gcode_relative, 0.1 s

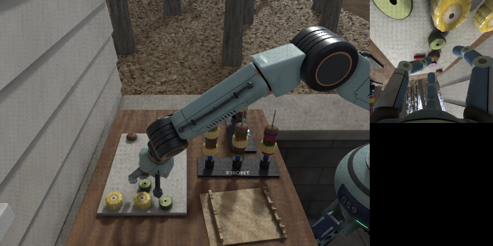R 592 -283 68, 6 -53 -85, 69 -59 42, 51, tips 0 -8 147, 47 27 147, -33 19 147. Base. Camera 724 314 656, -31 -76 -57, -92 38 -1

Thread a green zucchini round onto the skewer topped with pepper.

G91 G1 X0.1 Y-0.3 Z-3.1 A0.0 B0.0 C0.0 S50.7
